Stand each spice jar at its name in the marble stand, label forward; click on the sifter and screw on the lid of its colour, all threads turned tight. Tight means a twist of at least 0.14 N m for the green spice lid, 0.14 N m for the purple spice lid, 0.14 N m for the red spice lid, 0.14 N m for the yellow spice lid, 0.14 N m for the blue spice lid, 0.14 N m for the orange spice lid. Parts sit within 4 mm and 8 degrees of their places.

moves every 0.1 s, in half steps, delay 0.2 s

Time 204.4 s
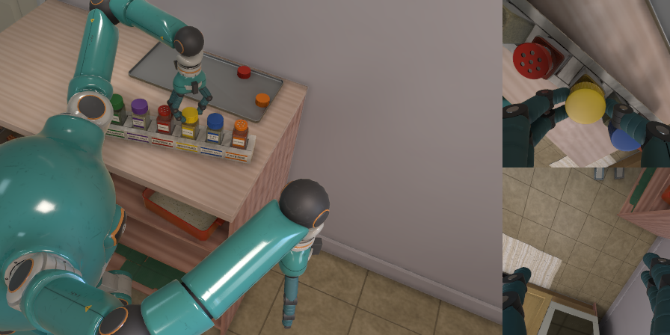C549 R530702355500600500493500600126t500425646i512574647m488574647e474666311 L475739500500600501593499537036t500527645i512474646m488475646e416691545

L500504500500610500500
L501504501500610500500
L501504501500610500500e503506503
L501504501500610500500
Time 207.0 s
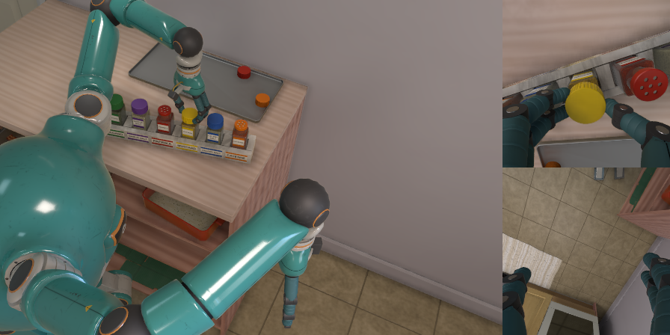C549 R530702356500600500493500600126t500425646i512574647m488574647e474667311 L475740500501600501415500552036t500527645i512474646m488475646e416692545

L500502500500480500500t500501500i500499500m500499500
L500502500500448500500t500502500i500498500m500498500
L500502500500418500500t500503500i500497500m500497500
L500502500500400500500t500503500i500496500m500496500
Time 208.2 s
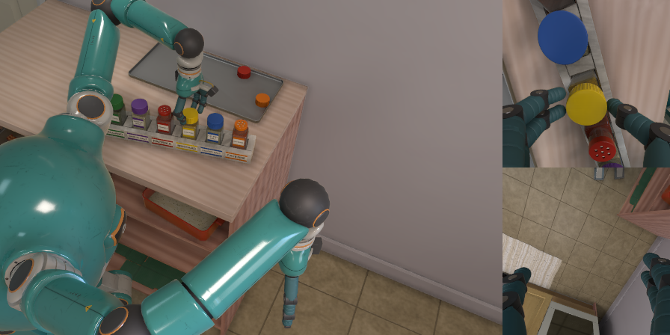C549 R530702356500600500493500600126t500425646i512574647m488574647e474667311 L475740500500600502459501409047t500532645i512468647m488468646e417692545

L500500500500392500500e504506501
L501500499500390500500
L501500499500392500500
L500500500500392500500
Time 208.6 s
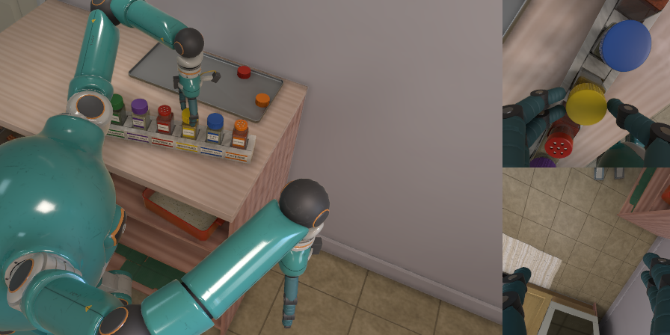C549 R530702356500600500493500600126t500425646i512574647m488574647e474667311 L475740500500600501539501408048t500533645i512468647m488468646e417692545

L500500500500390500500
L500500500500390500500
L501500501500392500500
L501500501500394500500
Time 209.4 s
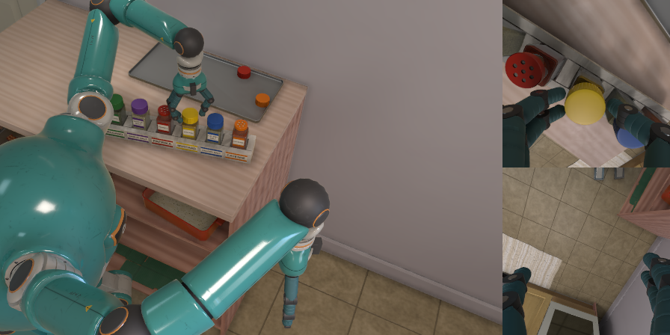C549 R530702356500600500493500600126t500425646i512574647m488574647e474667311 L475740500500600501592499538048t500533645i512468647m488468646e416691545

L500500500500498500500
hold
Lt500496500i500504500m500504500
L500500500500506500500i500505500m500505500
L500500500500510500500t500496500i500505500
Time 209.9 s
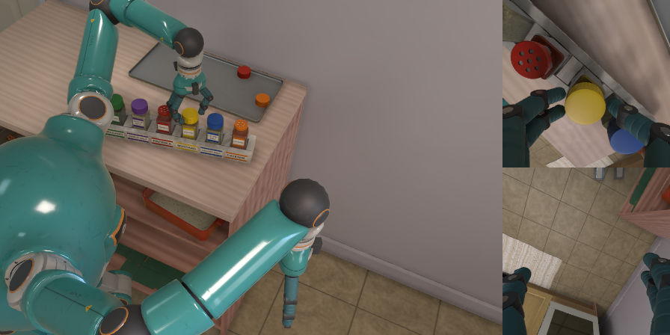C549 R530702356500600500493500600126t500425646i512574647m488574647e474667311 L475740500500600501587499548048t500533645i512468647m488468646e416691544

L500500500500512500500t500496500i500505500m500505500
L500500500500512500500t500501500i500499500m500505500
L500500500500516500500t500496499i500503499m500503499
L500500500500524500500t500488497i500509498m500507498
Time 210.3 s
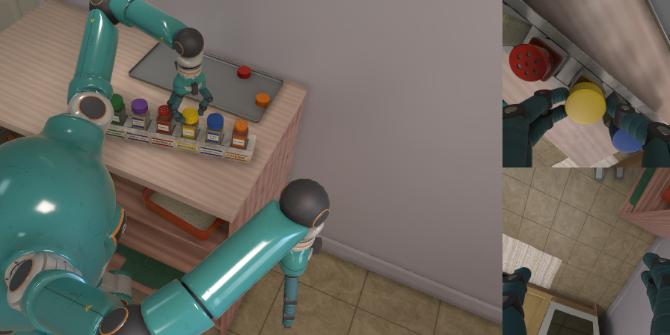C549 R530702356500600500493500600126t500425646i512574647m488574647e474667311 L475740500500600501590499543040t500530645i512472647m488472647e416691544

L500500500500540500500t500481495i500514497m500511497
L501500499500558500500t500481494i500515496m500514496
L500502497500578500500t500485496i500512497m500512497
L500502497500596500500
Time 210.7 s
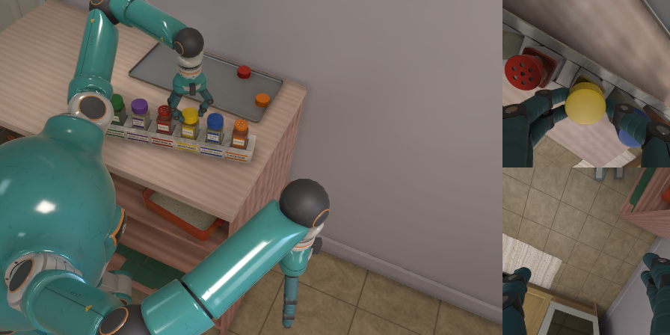C549 R530702356500600500493500600126t500425646i512574647m488574647e474667311 L475740500500600501597499524037t500528645i512473646m488474646e416691544

L500500497500604500500i500513497
L500500497500606500500
L500502497500606500500
L497502497500606500500
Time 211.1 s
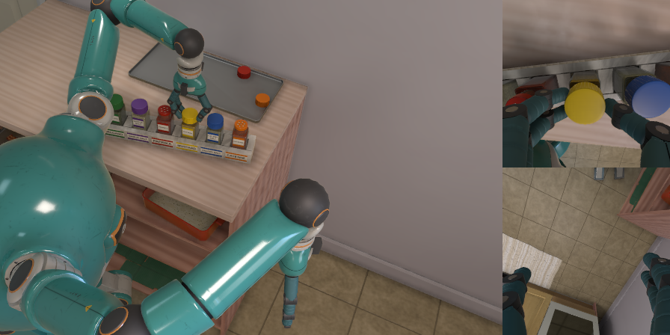C549 R530702356500600500493500600126t500425646i512574647m488574647e474667311 L475740500500600501591501458037t500527645i512473647m488474646e417691545

L497502497500604500500t500484495i500514496m500513496e500506503
L499502499500606500500t500483494i500515496m500514496
L499502499500606500500
L499502499500606500500
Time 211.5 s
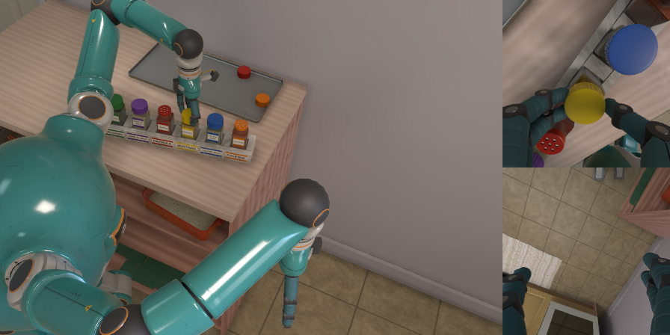C549 R530702356500600500493500600126t500425646i512574647m488574647e474667311 L475740499500600502533502405037t500527645i512473647m488474646e417692545

L497502500499604501500
L497502500499600501500
L499500499499580501500
L499500499500558500500
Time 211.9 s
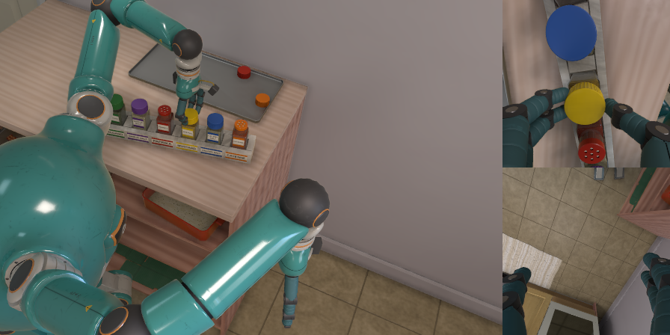C549 R530702356500600500493500600126t500425646i512574647m488574647e474667311 L474740499500600502455502411036t500527645i512473646m488474646e417692545

L497502500500548500500
L497502500499544501500
L497502500499544501500
L499502499499544501500
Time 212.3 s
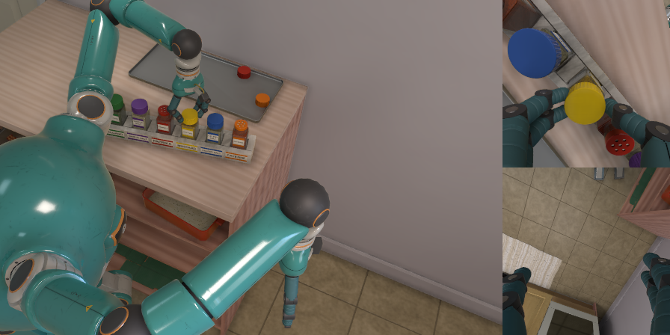C549 R530702356500600500493500600126t500425646i512574647m488574647e474667311 L474740500501600502417502444036t500527645i512473646m488474646e416692545

L499502499500534500500
L499500499500522500500
L500500500500496500500
hold
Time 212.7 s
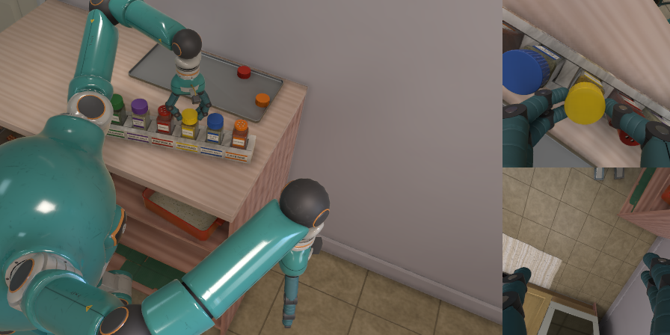C549 R530702356500600500493500600126t500425646i512574647m488574647e474667311 L474740500501600502404501470036t500527645i512473646m488474646e416692545

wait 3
Lt500488496i500511497m500510497
L499498499t500497499i500503499m500503499
Lt500501500i500499500m500499500
L500498500t500502500i500498500m500498500
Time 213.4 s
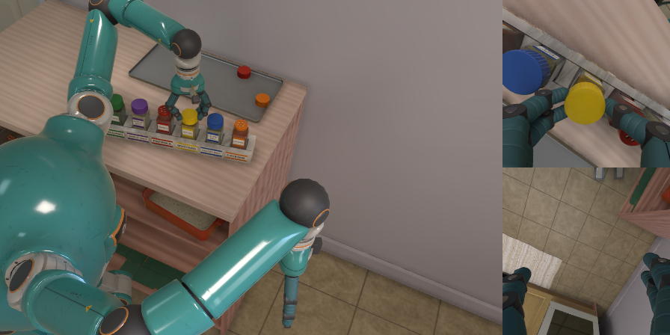C549 R530702356500600500493500600126t500425646i512574647m488574647e474667311 L474740500501600502405501469037t500527645i512473647m488474646e415692545

Lt500503500i500497500m500497500
L500494500500498500500t500504500i500496500m500496500
L503478503500492500500t500504500i500496500m500495500
L510462510500480500500
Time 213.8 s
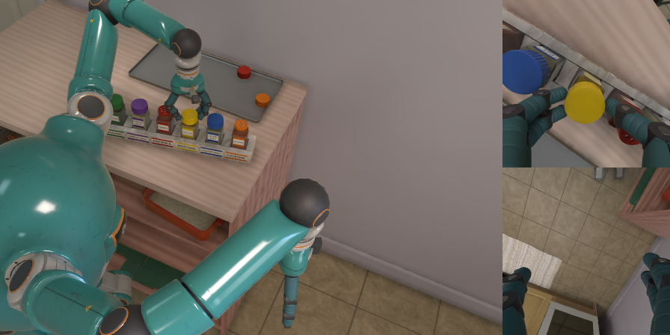C549 R530702356500600500493500600126t500425646i512574647m488574647e474667311 L474740500501600502405501469043t500530645i512470647m488471646e416692545

L528458523500448500500t500502500
L544464538499416501500
L551482545499400501500
L553498546500396500500
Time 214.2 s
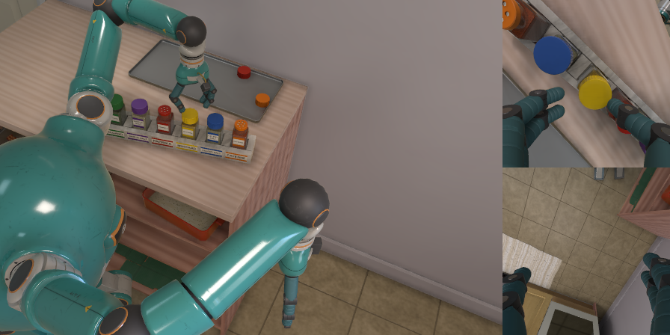C549 R530702355500600500493500600126t500425646i512574647m488574647e474667311 L478732503501600501418501443050t500534645i512467647m488467646e418692545

L553508546501396499500
L551514545501398499500
L551520545500396500500
L551520545499396499500
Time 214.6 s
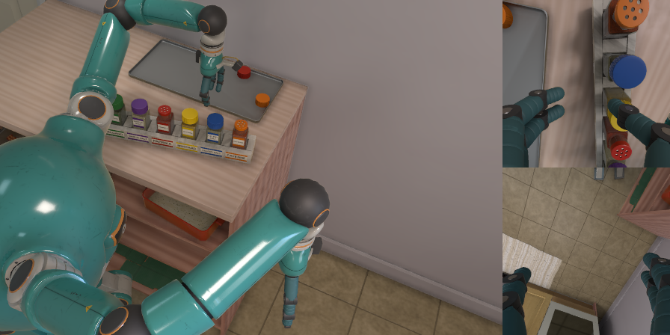C549 R530702356500600500493500600126t500425646i512574647m488574647e474667311 L489732514500600501483501401050t500534645i512467647m488467646e425695545

L553522546501396499500
L553522546501396499500e532514497
L553522543501396499500e532508495
L553520543501396499500
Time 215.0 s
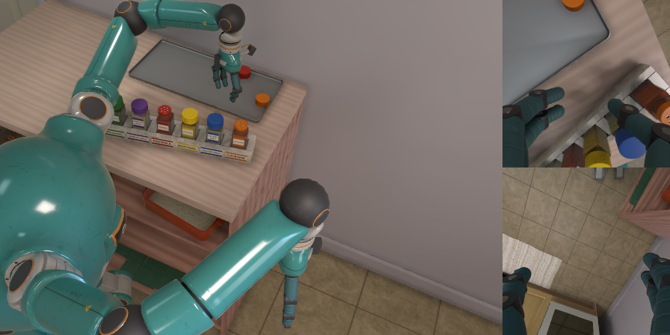C549 R530702356500600500493500600126t500425646i512574647m488574647e474667311 L501736524500600500558500419050t500534645i512467647m488467646e431698545

L551520545500398500500
L553522546500396500500
L551526545500396500500
L551528545501396499500
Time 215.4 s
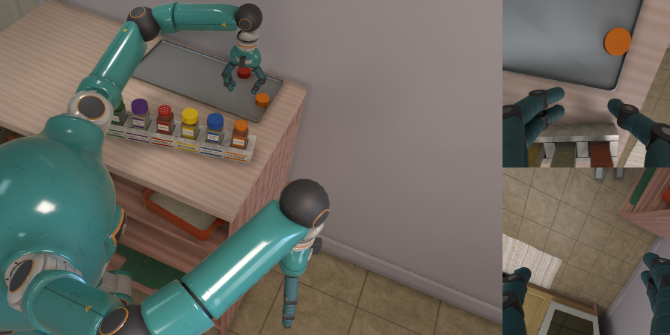C549 R530702355500600500493500600126t500425646i512574647m488574647e474667311 L512741534500600500599500485050t500534645i512467647m488467646e440701544

L551532545501400499500
L548536542500404500500
L537538531501426501500
L523534519503454500500
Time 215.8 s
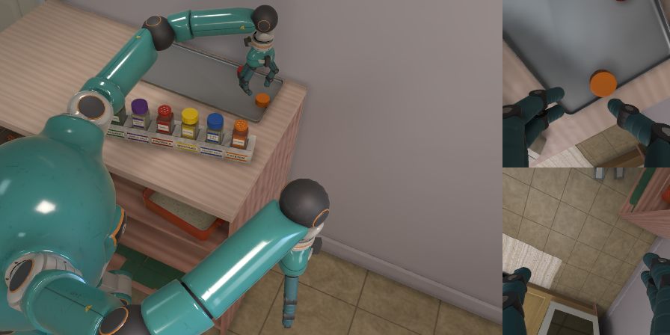C549 R530702356500600500493500600126t500425646i512574647m488574647e474667311 L523748544500600500581500559050t500534645i512467647m488467646e450706541

L510520510501480499500
hold
L500500500
hold
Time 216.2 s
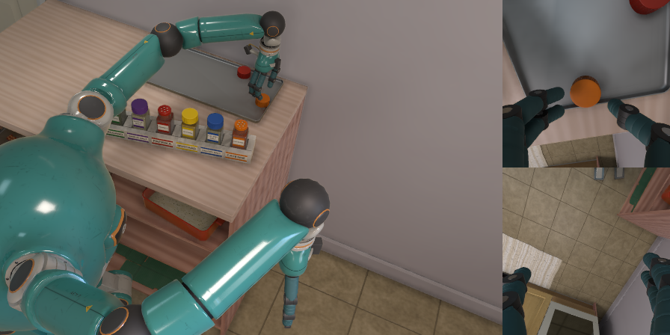C549 R530702356500600500493500600126t500425646i512574647m488574647e474667311 L528754548499600500560500580050t500534645i512467647m488467646e455709539

L500500500500500500500
hold
L500502500
L500518500
L500536500
L500542500500498500500
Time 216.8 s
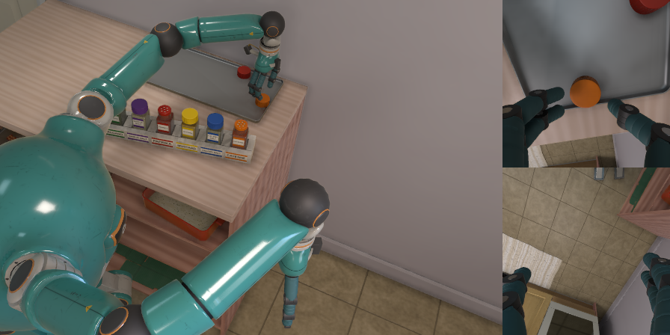C549 R530702356500600500493500600126t500425646i512574647m488574647e474667311 L528754548500600500560500580050t500534645i512467647m488467646e455709539

L501536499
L500522500
hold
hold
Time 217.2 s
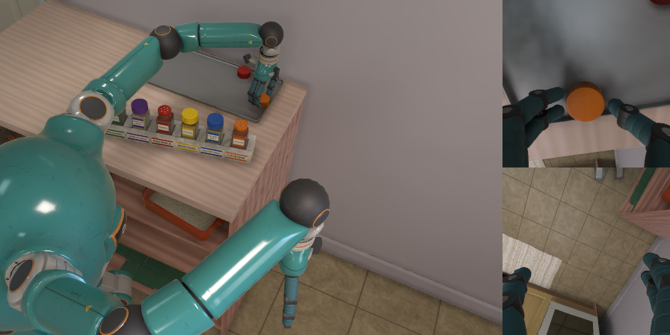C549 R530702356500600500493500600126t500425646i512574647m488574647e474667311 L528763548500600500559500581050t500534645i512467647m488467646e454712540

hold
Lt500496500i500505500m500504500
hold
Li500505500m500504500
Lt500496500i500505500m500504500
Lt500496500i500505500m500504500
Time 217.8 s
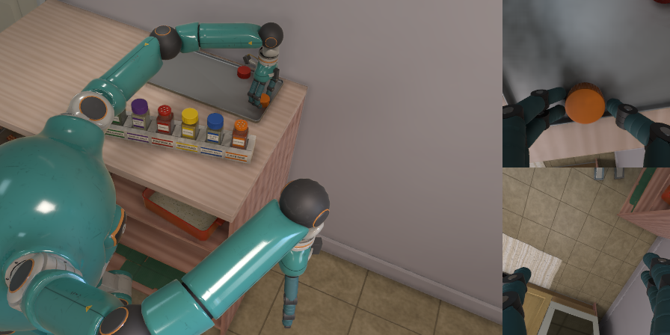C549 R530702356500600500493500600126t500425646i512574647m488574647e474667311 L528763548500600500559500581045t500531645i512470647m488469646e454712540

Li500505500m500504500
Lt500501500i500501500m500499500
Lt500493498i500505498m500504499
Lt500485496i500511497m500510498
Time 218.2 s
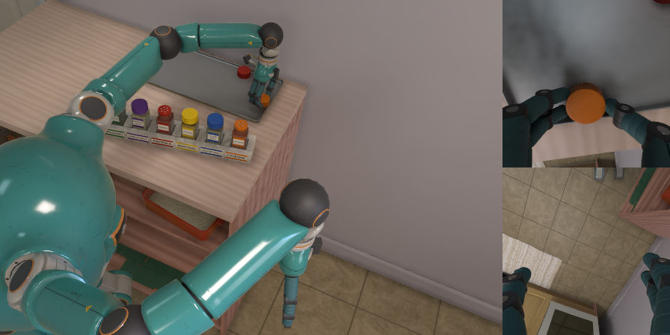C549 R530702356500600500493500600126t500425646i512574647m488574647e474667311 L528763548500600500559500581039t500529645i512473647m488472646e454712540

Lt500480493i500515495m500515496
Lt500481494i500515496
Li500516495m500515496
hold
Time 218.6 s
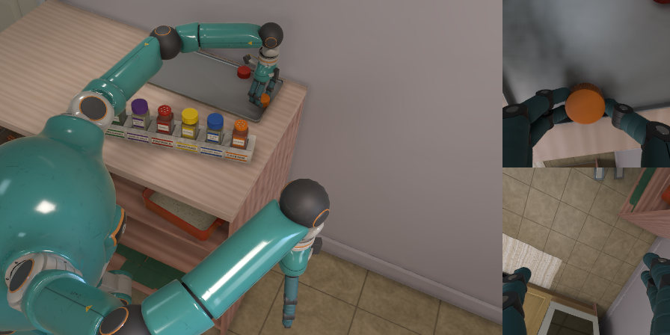C549 R530702356500600500493500600126t500425646i512574647m488574647e474667311 L528763548500600500559500581036t500527644i512474646m488473646e454712540

hold
L498480493500498500500i500516496
L495460485500492500500
L489444465500480500500
L481438444500468500500
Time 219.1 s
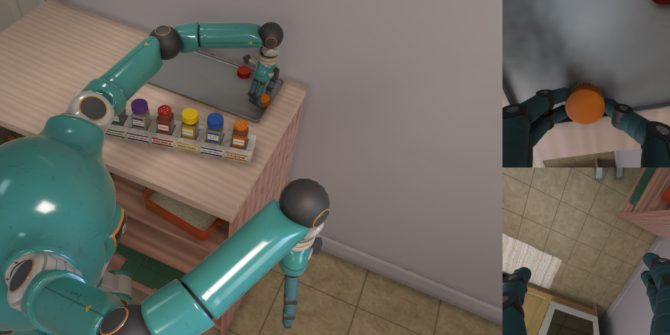C549 R530702356500600500493500600126t500425646i512574647m488574647e474667311 L528761547500600500559500581036t500527644i512474646m488474646e454712540

L475438427500458500500
L472442419499452501500e489472500
L470444412499448501500
L468446405499444501500
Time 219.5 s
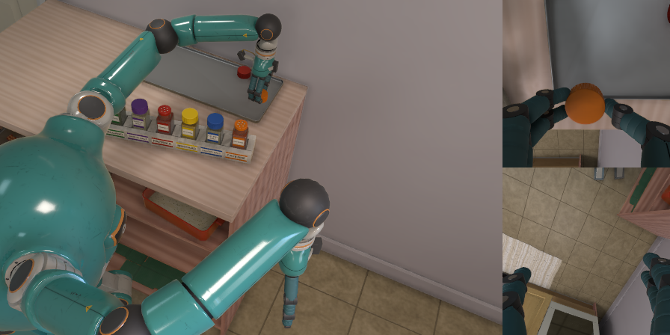C549 R530702356500600500493500600126t500425646i512574647m488574647e474667311 L524748536500600501539499592036t500527645i512474646m488474646e451707540

L467452401499442501500
L465454399499442501500
L467460401499442501500
L470472409500448500500e512476487
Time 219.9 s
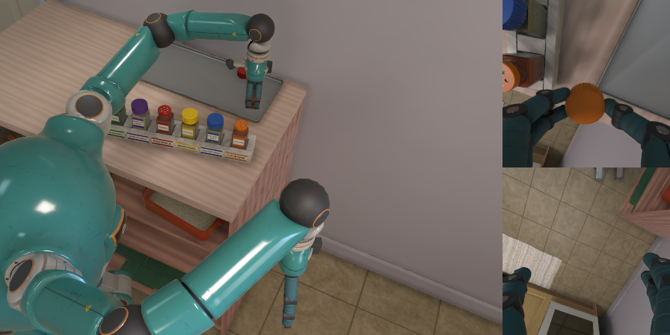C549 R530702356500600500493500600126t500425646i512574647m488574647e474667311 L517736515500600501499499600036t500527645i512474646m488474646e451702539

L478492433500460500500e507476490
L487508461497474500500e504492496
L494510483
hold
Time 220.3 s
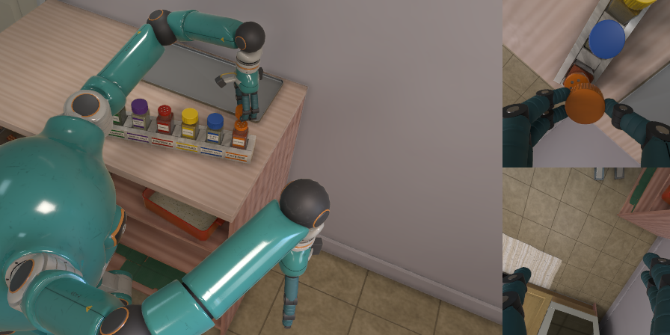C549 R530702355500600500493500600126t500425646i512574647m488574647e474667311 L511731496500600502462498593036t500527645i512474646m488474646e454698537

hold
hold
L503502500500490500500
L503506500500478500500
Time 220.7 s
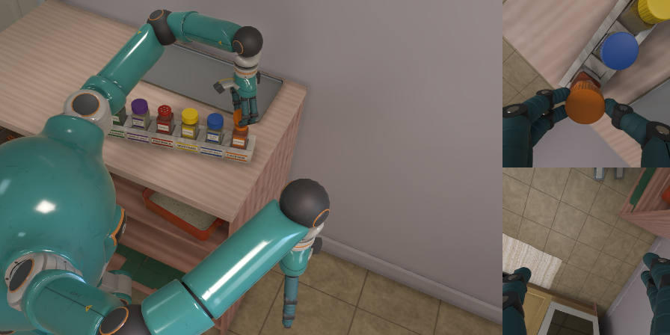C549 R530702356500600500493500600126t500425646i512574647m488574647e474667311 L510732494500600501458499591036t500527645i512474646m488474646e454698537

L503514500499474501500
L501520501499474501500
L501524501500484500500
L500524500
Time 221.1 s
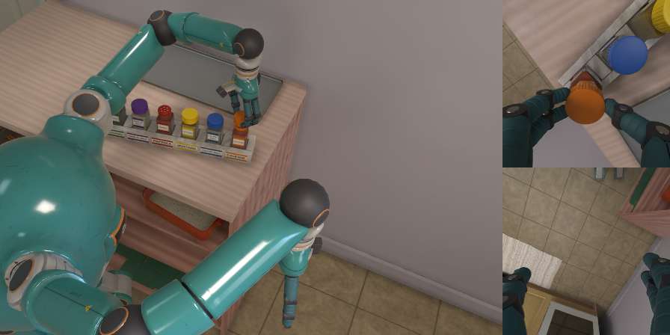C549 R530702356500600500493500600126t500425646i512574647m488574647e474667311 L511734494500600500444500583036t500527645i512474646m488474646e455698537

L500522500
L501516501
hold
L500506503
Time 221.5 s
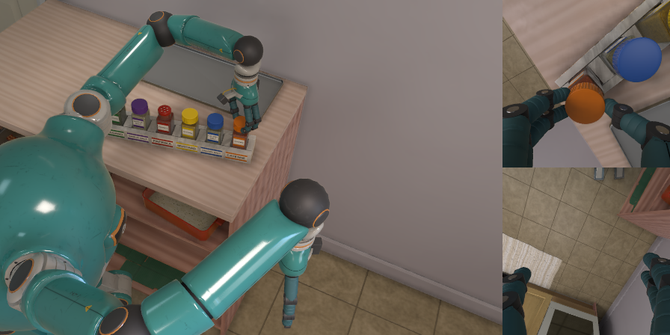C549 R530702355500600500493500600126t500425646i512574647m488574647e474667311 L511739494500600500441500580036t500527644i512474646m488474646e454700538

hold
hold
L501504501501526501500
L501504501501558501500
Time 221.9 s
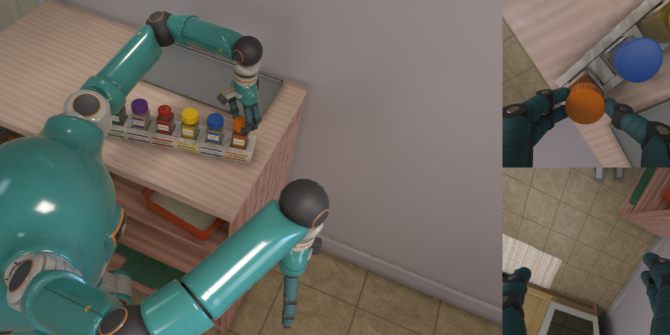C549 R530702355500600500493500600126t500425646i512574647m488574647e474667311 L511739494500600500441500580036t500527644i512474646m488474646e454700538

L503504503500584500500
L503504503500602500500
L501504501500610500500
L501504501501612501500e504504498
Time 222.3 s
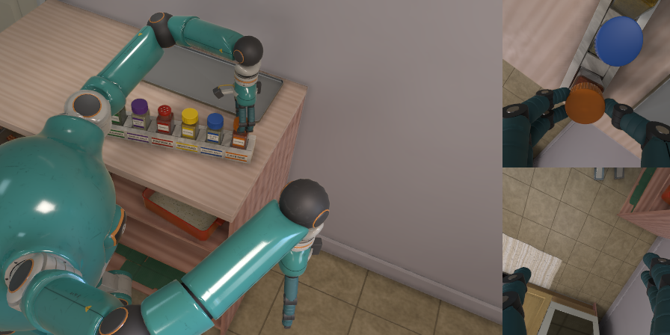C549 R530702355500600500493500600126t500425646i512574647m488574647e474667311 L511739494500600500484500599036t500527644i512474646m488474646e454701538

L501504501503610500500
L501504501501610499500
L501504501500612500500
L501504501500612500500
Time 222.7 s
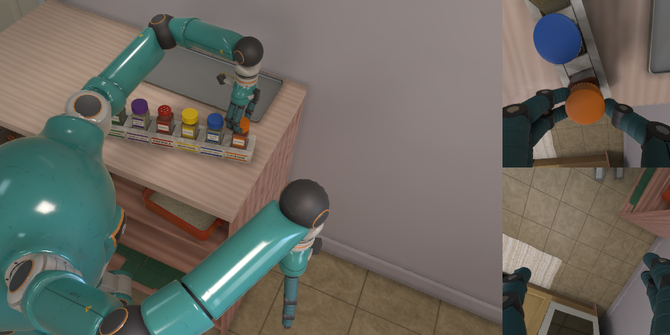C549 R530702355500600500493500600126t500425646i512574647m488574647e474667311 L511739494500600501562499578036t500527644i512474646m488474646e455702538

L501504501501612499500e500500500
L501504501501612499500
L501504501500612500500
L500504500500612500500
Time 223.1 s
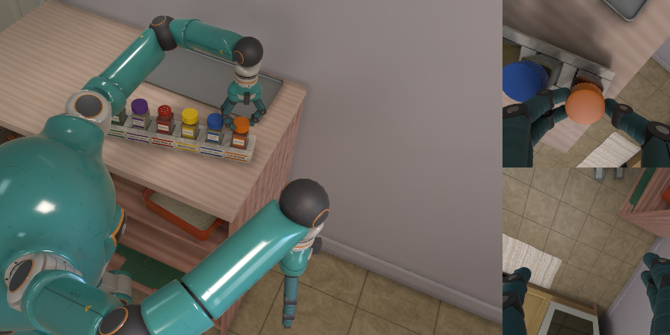C549 R530702355500600500493500600126t500425646i512574647m488574647e474667311 L511739494500600501600500506036t500527645i512474646m488474646e455703538

L500504500501610499500
L500504500501610499500
L500504500500612500500e499504501
L500504500500612500500
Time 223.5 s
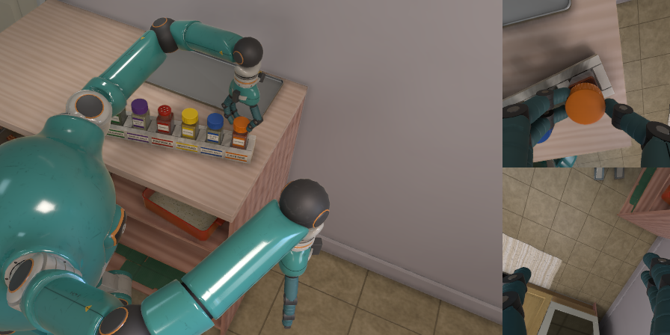C549 R530702355500600500493500600126t500425646i512574647m488574647e474666311 L511739494500600501572500430036t500527645i512474646m488474646e456705538

L500504500500610500500
L499504501500612500500e496498502
L500504503500612500500e493490502
L500504503500612500500
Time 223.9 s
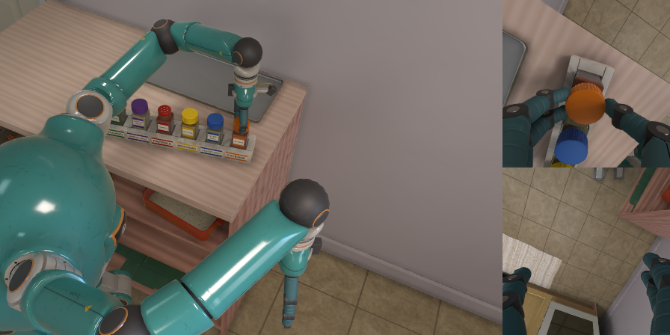C549 R530702355500600500493500600126t500425646i512574647m488574647e474667311 L511739494501600501497501400036t500527645i512474646m488474646e456706538

L500504503500612500500
L501504501500612500500
L501506501500610500500e500502500
L501506501500610500500
